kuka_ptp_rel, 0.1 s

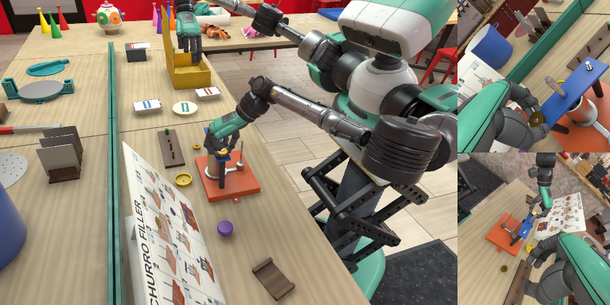R joints 129 59 -99 63 134 -103 -73, 533 -361 317, -1 0 -100, 4 100 0, 25, tips 15 27 124, 24 67 126, 6 68 125, -10 40 66, -21 39 60. L joints 119 26 -101 107 70 -68 72, 532 -28 170, 0 1 -100, -97 26 0, 19, tips 22 -29 124, 24 -63 125, 6 -63 125, -9 -40 60, -21 -39 54. Torso joints 205. Base. Camera 735 607 690, -26 -74 -62, -95 30 4

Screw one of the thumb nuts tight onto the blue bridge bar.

R: PTP_REL {A1 -0.02, A2 -0.11, A3 -0.01, A4 -0.10, A5 0.00, A6 0.00, A7 0.00}
R: GRIP(25.8)
L: PTP_REL {A1 -0.14, A2 0.22, A3 0.11, A4 -0.09, A5 0.24, A6 0.38, A7 -1.18}
L: GRIP(4.8)
L: SET_thumb({thumb_x -1.9, thumb_y 0.6, thumb_z -0.2})
L: SET_ring({ring_x 0.1, ring_y -0.9, ring_z -1.7})
L: SET_little({little_x -0.4, little_y -1.0, little_z -1.2})
